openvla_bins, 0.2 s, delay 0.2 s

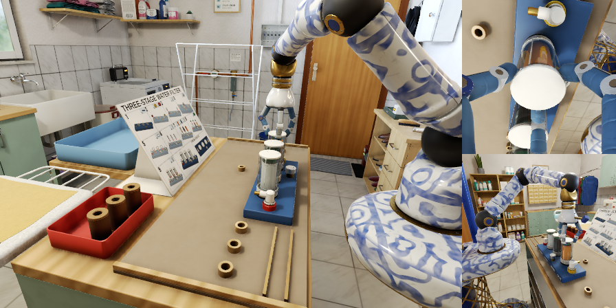R 151 -65 872, -2 93 37, 81 23 -53, 51, tips 0 -34 146, 28 16 146, -30 16 146. Base. Camera 422, 2 -93 -37

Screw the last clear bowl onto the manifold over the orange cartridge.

128 128 128 127 190 153 65 128 128 128 128 128 128 128 128 128 128 128 128
